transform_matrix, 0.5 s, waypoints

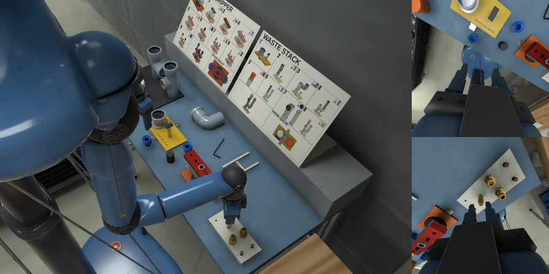R 342 -312 90, 0 0 -100, -67 -75 0, 24. L 338 131 201, 0 0 -100, 18 -98 0, 57. Base. Camera -120 -689 1204, 44 47 -77, 72 -69 0
right matrix: 0.745 -0.667 -0.001 0.342 -0.667 -0.745 0.003 -0.312 -0.003 -0.002 -1.000 0.090; gripper: 0.024
left matrix: 0.984 0.177 0.000 0.338 0.177 -0.984 0.000 0.131 0.000 0.000 -1.000 0.201; gripper: 0.057
base: 0.000 0.000 0.000

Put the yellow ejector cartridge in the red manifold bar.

right matrix: 0.770 -0.638 -0.002 0.341 -0.638 -0.770 0.000 -0.313 -0.002 0.002 -1.000 0.065
